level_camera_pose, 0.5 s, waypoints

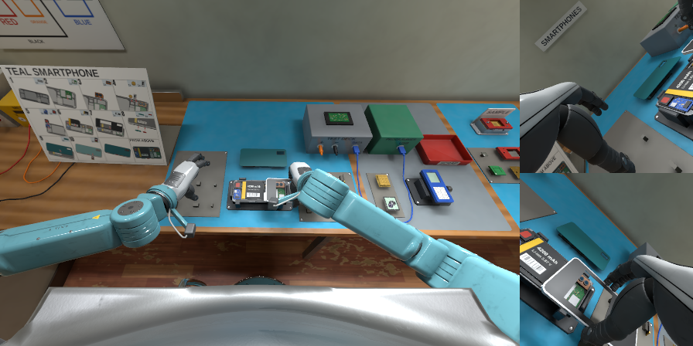R 98 514 266, 0 100 2, 2 -2 100, 71, tips 15 3 124, 21 89 125, 4 89 125. L -171 498 288, 8 91 41, -25 42 -87, 88, tips 15 5 125, 21 -98 126, 4 -98 125. Base. Head 0 58. Camera 587, 0 85 53, 100 0 0
R524629317500600502502498600071t500500500i500500500m500500500 L457624322508591541475542413088t500500500i500500500m500500500 B500500500 E500500

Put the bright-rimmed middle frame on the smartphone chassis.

R502631320499600501501499600056t501513500i500493500m500495500 L457624322508591541475542413087 E500499
